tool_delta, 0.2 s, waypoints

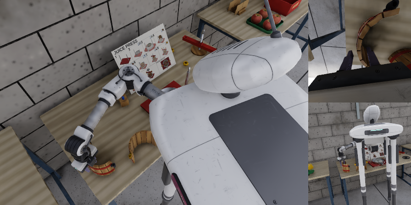R -293 967 339, 0 100 2, 48 -1 88, 40. Base. Camera 1806, 0 81 59, 100 0 0

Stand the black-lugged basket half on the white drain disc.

R500500500500500500460 B500500500
